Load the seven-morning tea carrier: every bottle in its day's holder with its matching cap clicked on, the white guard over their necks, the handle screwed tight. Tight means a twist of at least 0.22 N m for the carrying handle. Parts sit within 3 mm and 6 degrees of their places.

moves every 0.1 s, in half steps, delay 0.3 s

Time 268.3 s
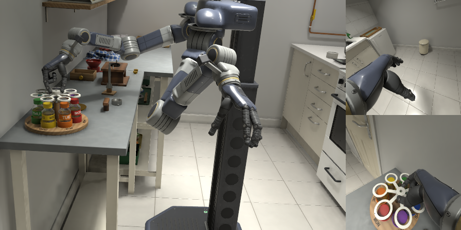C520 R402602584518591462411499455016t515525624i515567626m507545565r490542558l478541552e460575678 L546589468478591465432512572096t515512623i521394624m504394625r487393622l472396602e504605539

hold
R501508503
R499516502t501505499i501494499
R499514502t500502500i500498500
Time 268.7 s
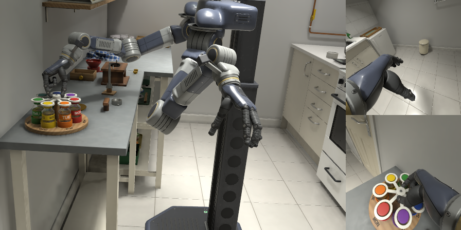C520 R402605584518591462411499455016t515525624i515567626m507545565r490542558l478541552e460577678 L546589468478591465432512572096t515512623i521394624m504394625r487393622l472396602e504605539

R502506501t500499500i500501500
R503498502t500498500i500503500
Rt500497500i500504500
R501496503t500496500i500504500
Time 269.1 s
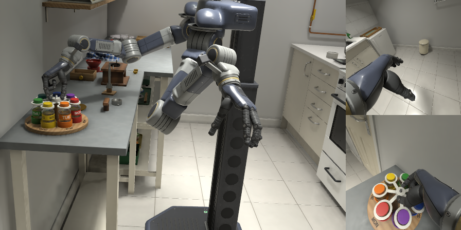C520 R401608584518591462411499455017t515524625i515567626m507545565r490542558l478541552e461578678 L546589468478591465432512572096t515512623i521394624m504394625r487393622l472396602e504605539

Ri500505500m500499504r500498503l500500502
Rm500499506r500497504l501497503
Rm500500506r500499506l501498504
R503496502m500500505l500499502
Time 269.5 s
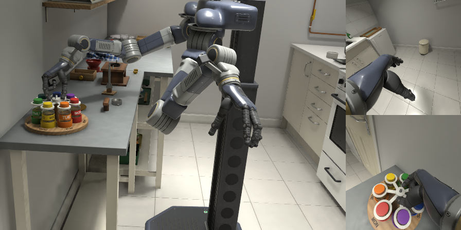C520 R401608584518591462411499455022t515521625i515571626m507545565r490542558l478541552e461578678 L546589468478591465432512572096t515512623i521394624m504394625r487393622l472396602e504605539

R502486504m500500504r500501503l500500502
R501472510r500500502l500500502
R514462529502504501500r500500502l501499503
R529460546504510500500t500501500i499499500l501500502
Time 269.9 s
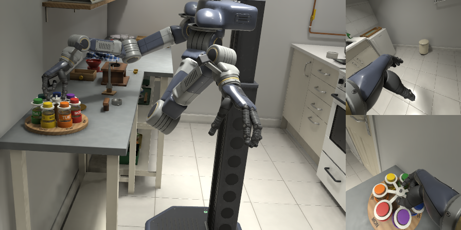C520 R401607584518591462411499455025t515519625i515574626m507544572r490540564l478539556e461578678 L546589468478591465432512572096t515512623i521394624m504394625r487393622l472396602e504605539

R547474563506514501500l500500502e508510562
R561492574506516501500e518520574
R567502580506516501500
R567506580506516501500
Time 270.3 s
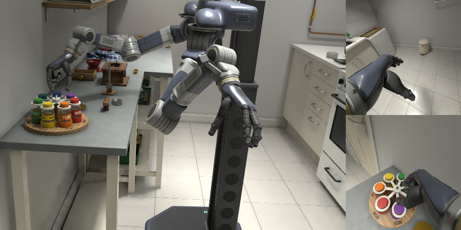C520 R405600591515592463408499460024t515520625i515574626m507544574r490540566l479539559e460577683 L546589468478591465432512572096t515512623i521394624m504394625r487393622l472396602e504605539

R568506578507516499500
R568506578507516499500
R568506578507516499500e537522556
R568510578507516499500
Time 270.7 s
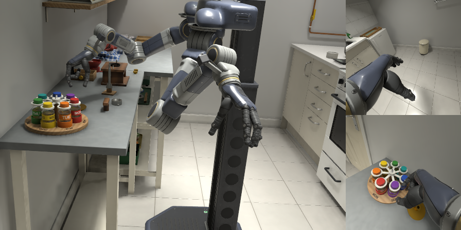C520 R419600608509594466404499472024t515520625i515574626m507544574r490540566l478539560e466583699 L546589468478591465432512572096t515512623i521394624m504394625r487393622l472396602e504605539

R567522577507516499500
R562534570508516498500
R547552547508514498500e550534526
R530564524507512499500e543532513
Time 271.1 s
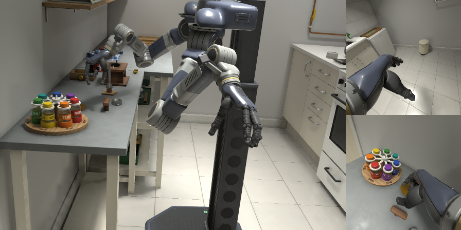C520 R433602625504595469401499484023t515520625i515573626m507544574r490540566l478539560e475590711 L546589468478591465432512572096t515512623i521394624m504394625r487393622l472396602e504605539

R516554509505508499500
R506536501
R503518499
hold
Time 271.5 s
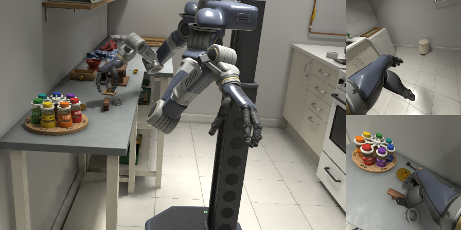C520 R441614634501596473400500494023t515520625i515573626m507544574r490540566l478539560e486598718 L546589468478591465432512572096t515512623i521394624m504394625r487393622l472396602e504605539

hold
R503512499
R502526497t500505500i500493500
R502532497i500492500
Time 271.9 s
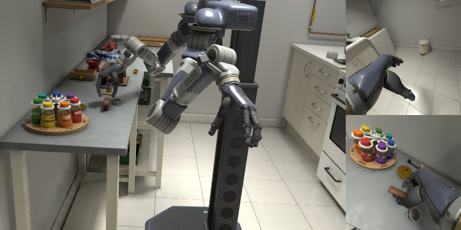C520 R441617634502597474400500495023t515520625i515573626m507544574r490540566l478539560e489600717 L546589468478591465432512572096t515512623i521394624m504394625r487393622l472396602e504605539

R501528498t500505500i501492500
R501516498t500505500i501492500
Rt500505500i501492500
Rt500505500i501492500
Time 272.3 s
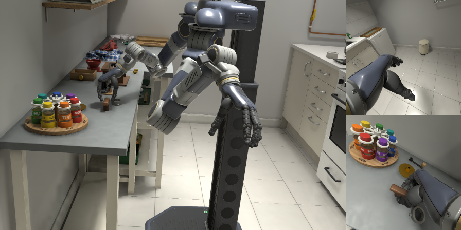C520 R441623633502597474400500495016t515524625i515567626m507544574r490540566l478539560e491602717 L546589468478591465432512572096t515512623i521394624m504394625r487393622l472396602e504605539

Rt500501500i500496499
Rt500508498i501490497m500500499r500500499l501500499
Rt501516495i502483493m500500497r500500497l501500497
Rt502523492i504479491
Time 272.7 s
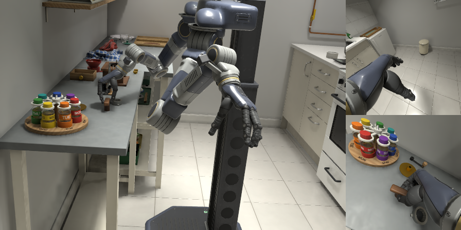C520 R441624632502597474400500495010t515527625i516561627m507544574r490540566l478539560e492603717 L546589468478591465432512572096t515512623i521394624m504394625r487393622l472396602e504605539

Rt502521493m500500497r500500497
Rt502522493i504479492m500500497r500500497l501500497
Rm500500497
R502496504m500500497r500500497
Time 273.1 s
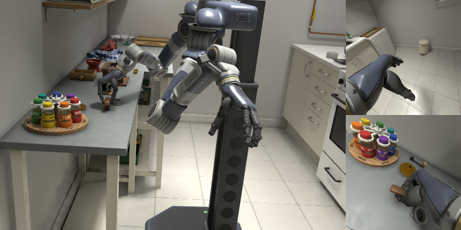C520 R441624632502597474400500495008t515528624i516559626m507544572r490540563l479539557e492603717 L546589468478591465432512572096t515512623i521394624m504394625r487393622l472396602e504605539

R502484504t504521493m500500497r500500497l500500498e489490503
R502466501499502502500e478484499
R502438501500504500500t505521493i500478491m500500497r499501497l500501498e459476491
R500412500500506500500e444464482
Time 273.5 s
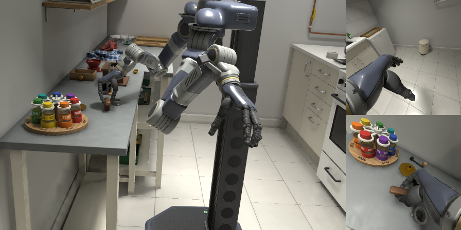C520 R441623633502597474400500495008t513529624i519559626m507544568r491540560l480539555e492603717 L546589468478591465432512572096t515512623i521394624m504394625r487393622l472396602e504605539

R496400495500508500500t506521494m500500497l500501499e429450471
R488400484500510500500e422442460
R470420460500510500500t503521493i504479491m500501498r500501499l500501499e422440442
R451444437500510500500e432442429
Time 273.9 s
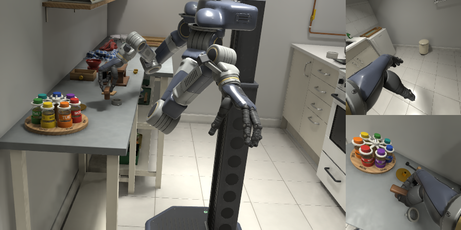C520 R441608632500597474400500499008t515529624i515560626m507544565r490541557l479540552e484597715 L546589468478591465432512572096t515512623i521394624m504394625r487393622l472396602e504605539

R440470424500510500500e447452424
R434488419500510500500t500521493r500502499l500501499e458462423
R431496419499510502500e468466422
R431498419499510502500e476466422
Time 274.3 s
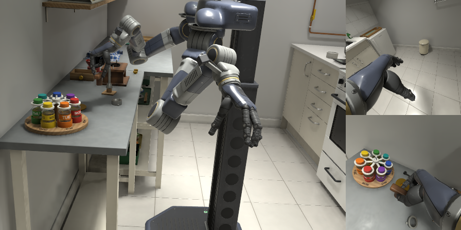C520 R433593622499597474400500507009t518529624i516559626m507545563r490542556l478541551e467585703 L546589468478591464432512572096t515512623i521394624m504394625r487393622l472396602e504605539

R433498420499510502500e482464418
R433498420499510502500e488462415
R433498423501510503500e496460415
R440498431500508504500e500462419
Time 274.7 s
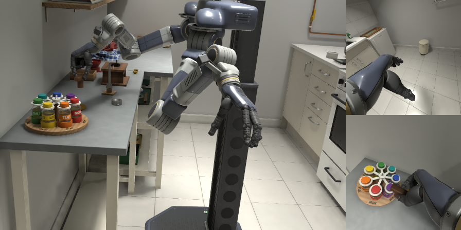C520 R417592603498597475401501514009t517529624i516560626m507545563r490543556l478542551e460576685 L546589468478591465432512572096t515512623i521394624m504394625r487393622l472396602e504605539

R456504452498506503500
R474510476
R488506493
hold
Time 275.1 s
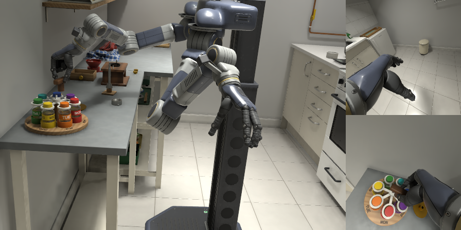C520 R404591586496597475402501520009t517529624i516560626m507545563r490543556l478542550e459567666 L546589468478591465432512572096t515512623i521394624m504394625r487393622l472396602e504605539

hold
Rt499521493
hold
hold
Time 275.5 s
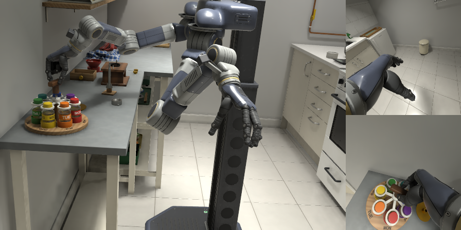C520 R402593584495597475402501521009t517529624i516560626m507545563r490543556l478542550e459565662 L546589468478591464432512572096t515512623i521394624m504394625r487393622l472396602e504605539

R503504502502500501500
R505508503504500500500
R505514503
R503516502t503521494i503478492
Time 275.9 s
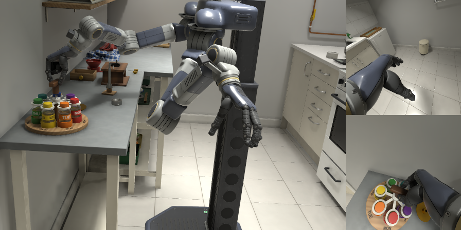C520 R402593584495597475402500521008t514529624i516560626m507545563r490543556l478542550e459566662 L546589468478591465432512572096t515512623i521394624m504394625r487393622l472396602e504605539

R503510502
hold
R502500504
hold
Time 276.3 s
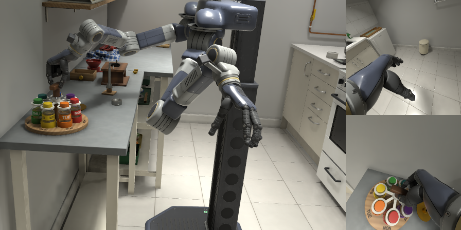C520 R402596584495597477402500521009t514529624i515560626m507545563r490543556l478542550e460567661 L546589468478591465432512572096t515512623i521394624m504394625r487393622l472396602e504605539

Rt502516495i503483494
Rt501506499i501494499
Rt500499500i500501500
Rt500498500i500502500
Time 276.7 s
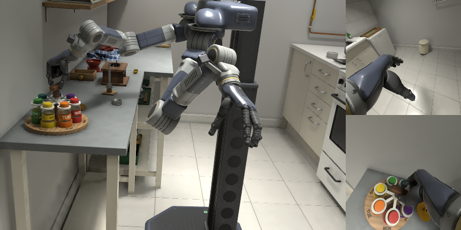C520 R402596584495597477402500521009t514529625i515560626m507545562r490543556l478542550e460567662 L546589468478591465432512572096t515512623i521394624m504394625r487393622l472396602e504605539

Rt500497499i500503499
Rt500496499i499504499
Rt500489500i499514499m500499505r500498504l500498504
Rt500483500i499519499m500499504l500499503
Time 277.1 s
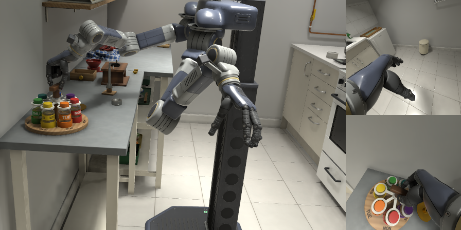C520 R402597584495597477402500521012t515527625i515563627m507545563r490543556l478542550e460567661 L546589468478591465432512572096t515512623i521394624m504394625r487393622l472396602e504605539

Rt500477500i500524499m500499508r500498507l501498506
Rt501476500i501523500m499500506r500500504l501499502
Rt501485500m499500506r500500503l501498503
Rt500494500m500500504r500500502l501499503
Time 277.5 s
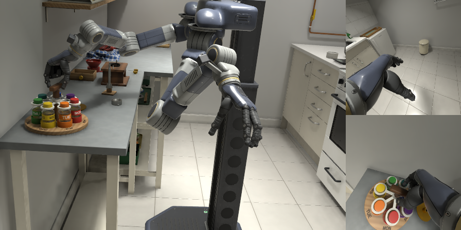C520 R402596584495597477402500521032t514514624i514578625m507544566r490541559l478541553e460567662 L546589468478591465432512572096t515512623i521394624m504394625r487393622l472396602e504605539

R505498503r500500502
R524500514r500500502
R542500526r500500502l500500501
R548500525
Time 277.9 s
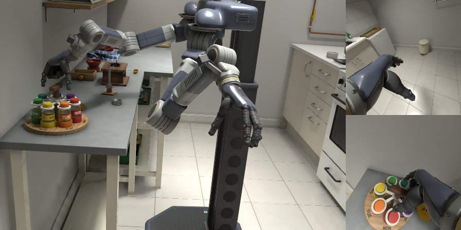C520 R402596584495597477402500521060t515496624i515597626m506544573r490541563l479538558e460567662 L546589468478591465432512572096t515512623i521394624m504394625r487393622l472396602e504605539

R548500516r500499501
R557498505503494499500e500506512
R564498493505488499500
R553498468505484499500i500498500
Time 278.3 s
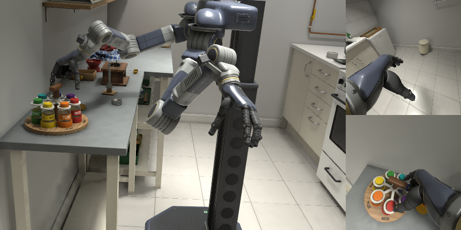C520 R410597588494597476402500521059t514496624i515597626m507544574r490541566l479538559e460571666 L546589468478591465432512572096t515512623i521394624m504394625r487393622l472396602e504605539

R531500446505484499500i500497501
R496498442505484499500
R464498454505484499500i501498501
R442498485504484500500i501500500
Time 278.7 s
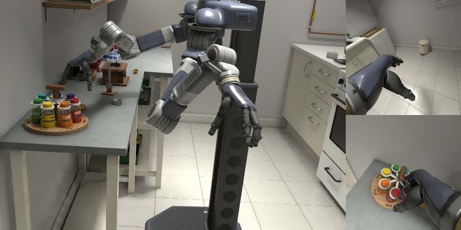C520 R422597584497598479401499512060t514496624i514599625m507544574r490540566l479538559e460572666 L546589468478591464432512572096t515512623i521394624m504394625r487393622l472396602e504605539

R435498518504484500500
R449498554503484502500i500503499e486496545
R475498573503486502500i500504499
R510500575504486500500i499504499
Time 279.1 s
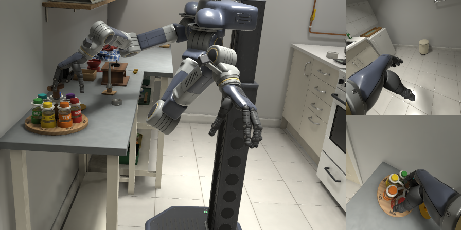C520 R413597576500599484400500500057t514496624i515593627m507544574r490540566l479538559e461568658 L546589468478591465432512572096t515512623i521394624m504394625r487393622l472396602e504605539

R543498561504484500500i499502499
R563500531504484500500
R566500496506486501500i499498500e501506507
R549500463506486501500e499490477
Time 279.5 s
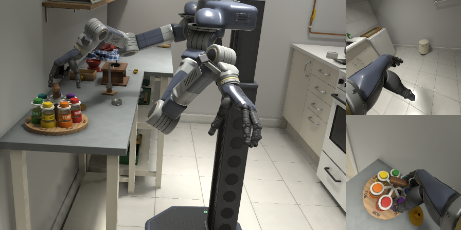C520 R410597590501599487401500488060t515496625i516599625m507544574r490540566l479538559e458569670 L546589468479591465432512572096t515512623i521394624m504394625r487393622l472396602e504605539

R524498442504484500500i500497501
R488498445504484500500i501497501
R457498459506484501500
R439498490504484500500i502501500
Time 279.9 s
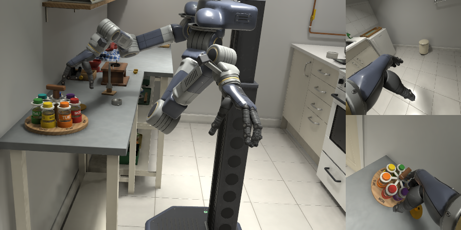C520 R421597587501600491403499477059t514496625i513598625m507544574r490540566l479538559e459571673 L546589468478591465432512572096t515512623i521394624m504394625r487393622l472396602e504605539

R434498522503484502500
R450498555502486504500i500504499
R478500575502486504500i499504499e492512562
R514500572503486502500e496516571
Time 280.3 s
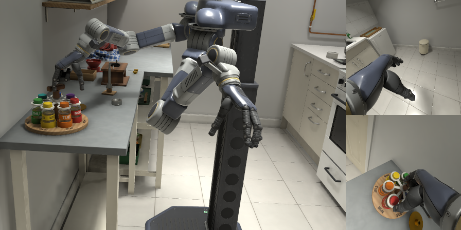C520 R412597580502600496406501465057t515496625i516594626m507544574r490540566l479538559e459567665 L546589468478591465432512572096t515512623i521394624m504394625r487393622l472396602e504605540

R545498558503484502500
R562498524503484502500
R563500490503486499500i499497501
R543500460501486498500
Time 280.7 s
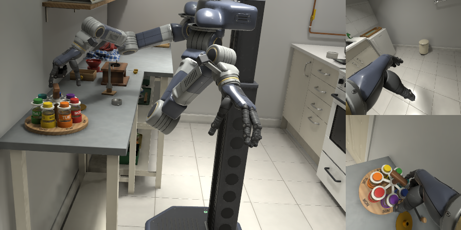C520 R409597594500600499411500455060t515496625i516600624m507544574r490540566l479538559e458569677 L546589468479591464432512572096t515512623i521394624m504394625r487393622l472396602e504605539

R517500443500484500500i501497501
R481500445500482500500
R451498461500484500500e496472463
R434498495500486500500
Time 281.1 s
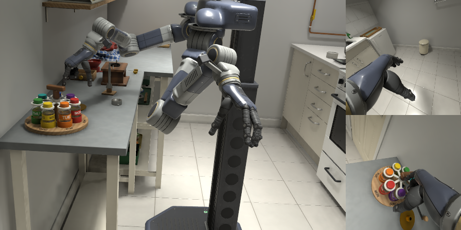C520 R420597591500600500417500445059t515496625i513597625m507544574r490540566l479538559e458572679 L546589468478591465432512572096t515512623i521394624m504394625r487393622l472396602e504605539

R433498529497486501500i500503500
R453498558497484501500i500504499
R483500575499484502500i499503499
R517500572500486500500
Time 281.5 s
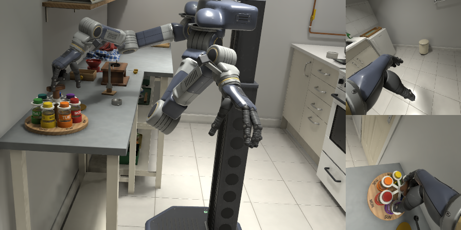C520 R409597584500600501424501435058t515496625i516595626m507544574r490540566l479538559e458567672 L546589468478591465432512572096t515512623i521394624m504394625r487393622l472396602e504605539

R545498553500486500500i499498500
R561498518500486500500
R560500484500484500500i500496501e503508506
R540500454501484498500e496492475
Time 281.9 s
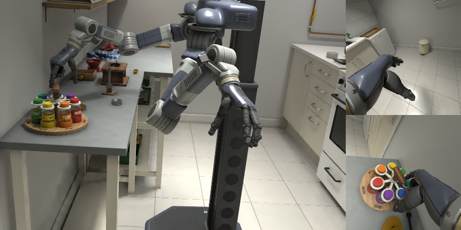C520 R407597598500600500432500426061t515496625i515601624m507544574r490540566l479538559e458570682 L546589468478591465432512572096t515512623i521394624m504394625r487393622l472396602e504605539

R511500440501484498500i501498501e493484452
R473498446500484500500e492478445
R445498464500484500500e494472446
R432498498498484499500i500504500e496476463
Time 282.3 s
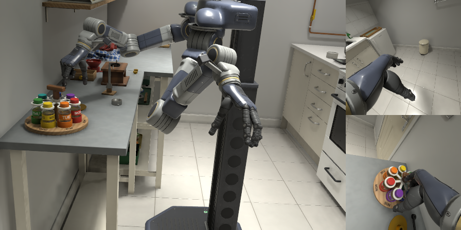C520 R417598593500600500441500419058t515496625i514595626m507544574r490540566l479538559e459573685 L546589468478591464432512572096t515512623i521394624m504394625r487393622l472396602e504605539

R434498531497486501500i500504499e497484489
R455500559499486502500e499496522
R485500574499486502500
R520498566499486502500i499499500
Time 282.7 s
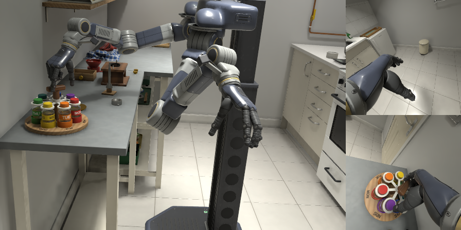C520 R405598588501600500452501412059t515497625i516597626m507544574r490540566l479538559e457567674 L546589468478591465432512572096t515512623i521394624m504394625r487393622l472396602e504605539

R544496548500486500500i499497500
R531480527
R505468503500496500500i500497501
R490472462
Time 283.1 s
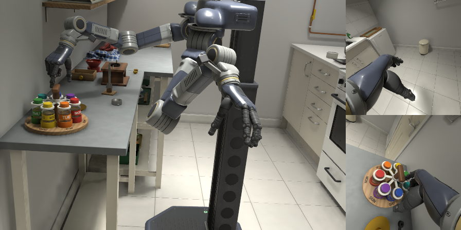C520 R404598601500600500462500408060t515496625i515600625m507544574r490540566l479538559e458569682 L546589468478591464432512572096t515512623i521394624m504394625r487393622l472396602e504605539

R486484428
R488492412i501500500
R490498416
R495498451
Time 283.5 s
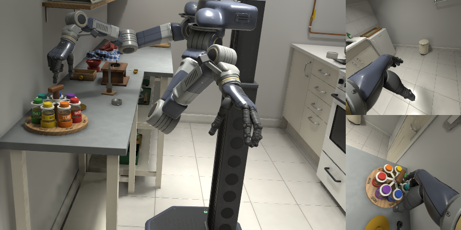C520 R404593597500600500465500406059t515496625i514597626m507544574r490540566l479538559e457567682 L546589468478591464432512572096t515512623i521394624m504394625r487393622l472396602e504605539

R501498487
hold
hold
R502508504500504500500t501503500i500497500
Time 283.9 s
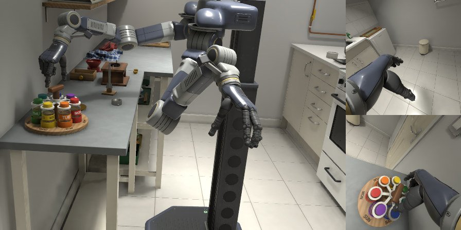C520 R402592583500600500465500406059t515496625i515597625m507544574r490540566l479538559e457561665 L546589468478591465432512572096t515512623i521394624m504394625r487393622l472396602e504605539

R502518501500506500500t501507501i500492501m500500499l500501500
R502524501t500502500i499498500m499500500e501508505
R502526504500502500500t500508501i500492501m500500499r500500499
R502516504t500498499i500502499m500500501r499500500
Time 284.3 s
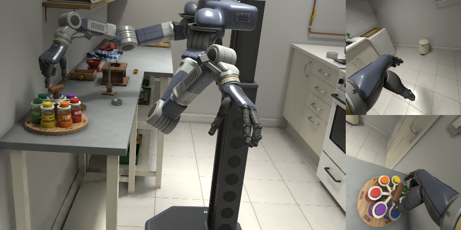C520 R402594583500600500463500407056t515498625i515595626m507544574r490540566l479538559e458562666 L546589468478591465432512572096t515512623i521394624m504394625r487393622l472396602e504605539

R502504504t500506500i500494500m500500499r500500499
Rt500496499i500505499m500500501r500500501
Rt500502500i500498500
Rt500503500i500501500
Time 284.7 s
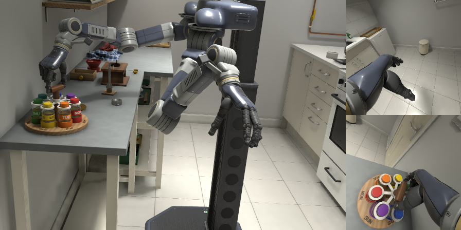C520 R402598583500600500462500408049t515503625i515590626m506544574r490540565l479539559e458564667 L546589468478591465432512572096t515512623i521394624m504394625r487393622l472396602e504605539

Rt500504500i500501500
Rt500503500
Rt500503500
Rt500503500
Rt500499500
Rt500508500i500490501m500500499r500500499
Rt501523498i501476500m500500497r500500497l500500498
Rt502537493i503463495
R502498501500506500500t503540491i504462493m500500497r500500497l501500497
R502498501500534500500t503541490i504461492m500500497r500500497
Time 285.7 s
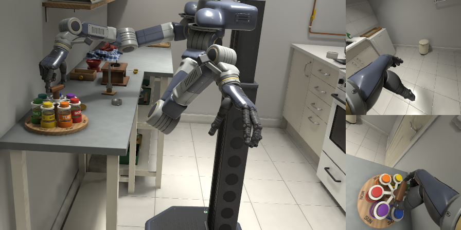C520 R402598583500600500462500408046t515506625i515591626m506544574r490540566l479539559e458564667 L546589468478591465432512572096t515512623i521394624m504394625r487393622l472396602e504605539

R503498502500564500500m500500497r500500497l501501498
R503500502500578500500m500500497r500500497l500501498
R502500501502580501500t505540491m500500497r500500497l500500498
R502498501502580501500t506540491m500500497l500500498e503482467
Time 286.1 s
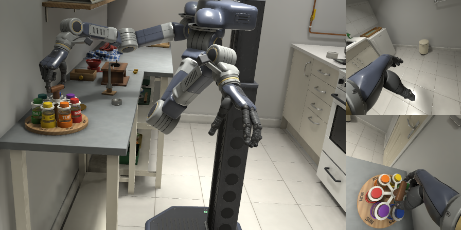C520 R402598583500600500452500412042t514509625i517587626m506544570r490540562l479539556e458564668 L546589468478591465432512572096t515512623i521394624m504394625r487393622l472396602e504605539

R501498503500580500500t508540491m500500497r500501497l500501498
R501498503500580500500
R500498504502576501500t512541491m500500497l500501498
R500498504502550501500
